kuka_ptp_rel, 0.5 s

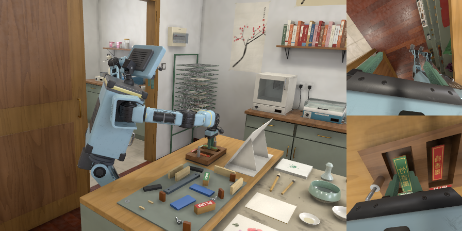R joints 103 16 -94 55 89 -82 92, 622 -144 61, 0 0 -100, -79 -61 0, 29. L joints 28 124 20 117 134 -97 33, 305 373 402, 0 0 -100, 0 -100 0, 110. Torso joints 464. Base. Camera -164 -1739 742, 29 92 -26, 96 -29 4

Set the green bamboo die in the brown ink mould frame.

R: PTP_REL {A1 -2.33, A2 -0.83, A3 -0.11, A4 -1.91, A5 -1.15, A6 1.88, A7 -0.86}
R: GRIP(38.6)
